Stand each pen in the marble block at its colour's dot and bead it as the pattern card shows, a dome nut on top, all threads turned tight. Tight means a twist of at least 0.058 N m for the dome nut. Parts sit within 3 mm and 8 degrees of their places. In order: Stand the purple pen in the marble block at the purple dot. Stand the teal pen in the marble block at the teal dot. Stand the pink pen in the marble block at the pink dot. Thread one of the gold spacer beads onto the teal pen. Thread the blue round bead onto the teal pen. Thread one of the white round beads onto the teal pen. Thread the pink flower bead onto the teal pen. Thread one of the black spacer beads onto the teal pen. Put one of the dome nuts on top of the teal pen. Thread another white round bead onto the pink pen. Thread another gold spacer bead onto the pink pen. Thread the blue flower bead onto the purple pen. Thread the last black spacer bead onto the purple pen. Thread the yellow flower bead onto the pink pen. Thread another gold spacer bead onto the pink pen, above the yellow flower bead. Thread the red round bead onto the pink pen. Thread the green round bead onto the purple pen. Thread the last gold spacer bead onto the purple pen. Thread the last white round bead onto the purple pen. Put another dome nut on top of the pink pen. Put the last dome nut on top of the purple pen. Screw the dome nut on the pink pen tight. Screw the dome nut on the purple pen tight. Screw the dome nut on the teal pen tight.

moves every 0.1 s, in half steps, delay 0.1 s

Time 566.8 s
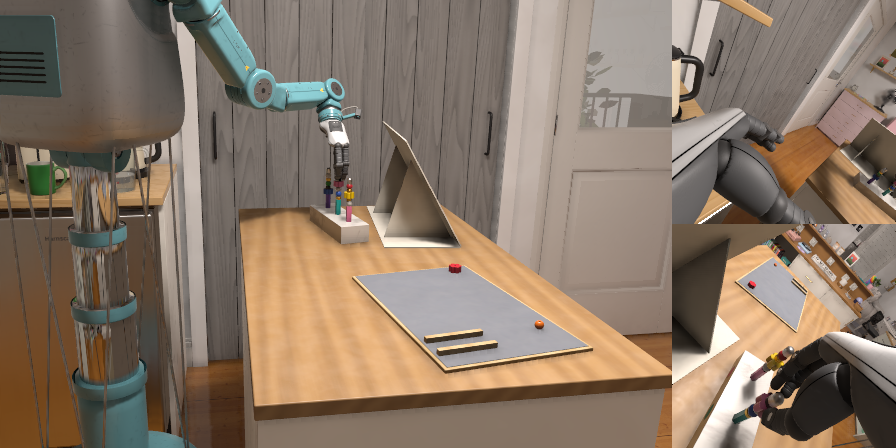C516 R504576652499600500517500401022t515528624i524565626m507566626e452520623 L332540693585537462464488407096t515512623i521394624m504394625e269527618

R500478500
R500456500e479500513
R501440501e463492533
R499432501e459482541
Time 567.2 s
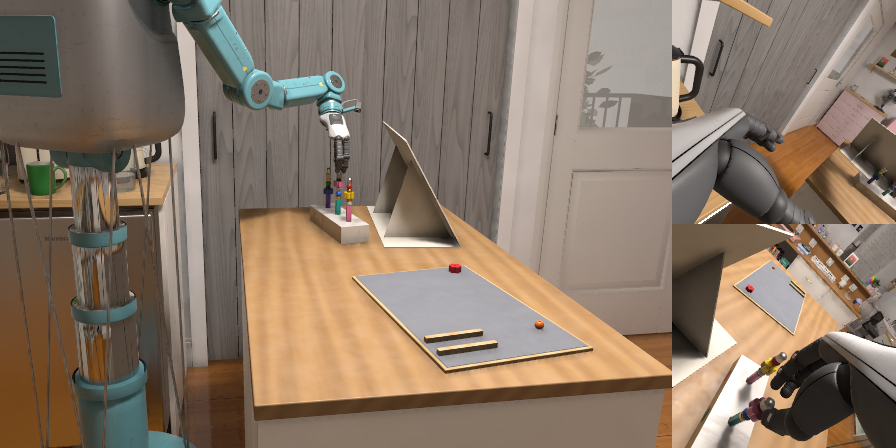C516 R505568652499600501517501401022t515528624i524565626m507566626e448520626 L332540692585537462464488407096t515512623i521394624m504394625e269527618

R499430501e465476542
R499432499e471474539
R500444497e478476533
R500456500e486480523
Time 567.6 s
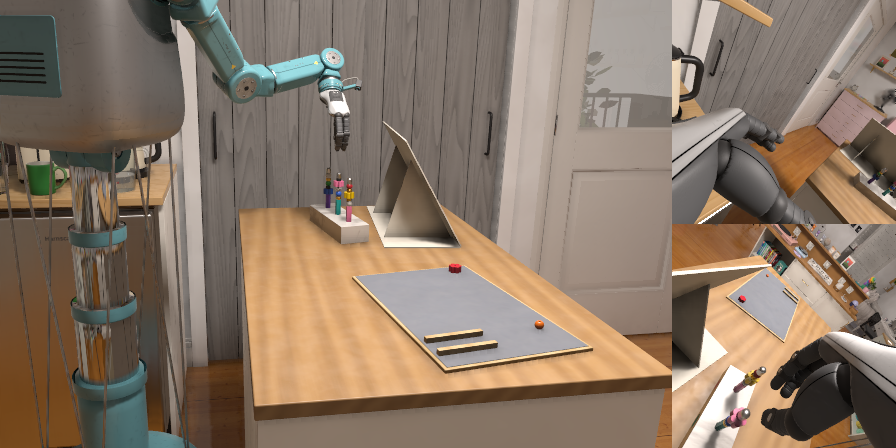C516 R504554651499600501517501401022t515528624i524565626m507566626e441515634 L332540693585537462464488407096t515512623i521394624m504394625e269527618

R500476500e495488512
hold
hold
hold
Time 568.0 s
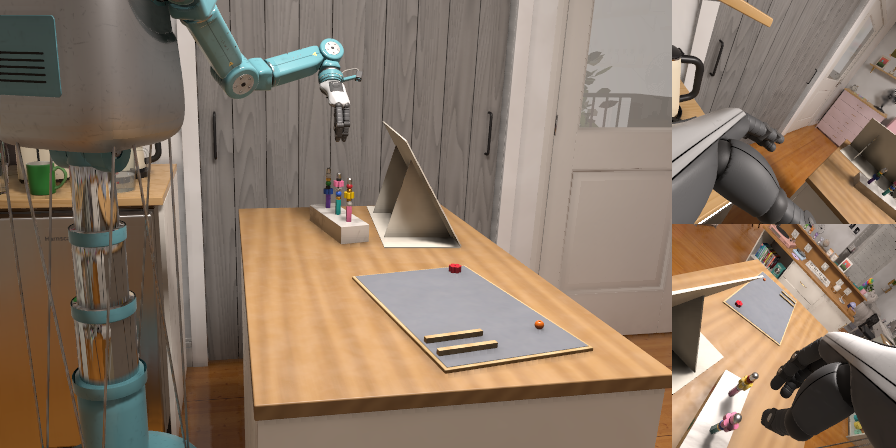C516 R504551651499600500517501401022t515528624i524565626m507566626e440514636 L332540693585537462464488407096t515512623i521394624m504394625e269527618

hold
hold
hold
hold
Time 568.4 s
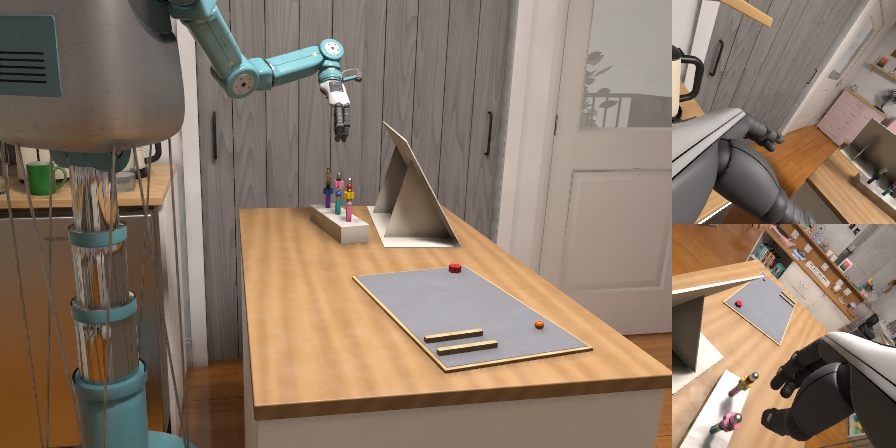C516 R504551651499600500517500401022t515528624i524565626m507566626e440514636 L332540693585537462464488407096t515512623i521394624m504394625e269527618

hold
hold
hold
hold
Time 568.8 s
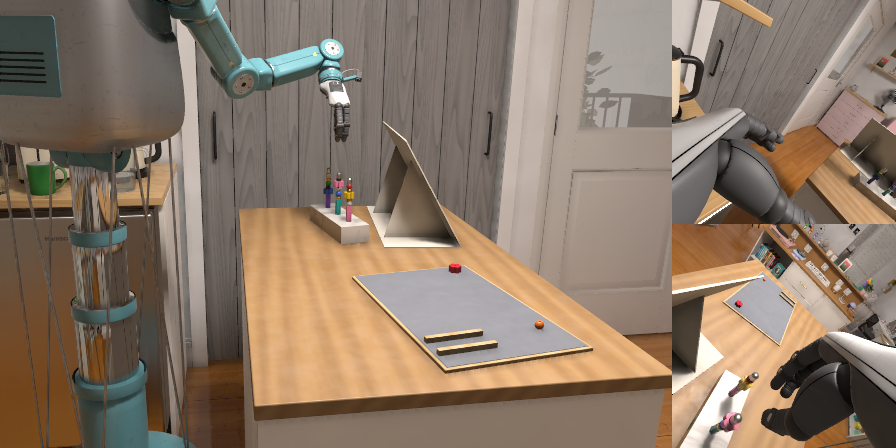C516 R504551651499600500517500401022t515528624i524565626m507566626e440514636 L332540693585537462464488407096t515512623i521394624m504394625e269527618

done
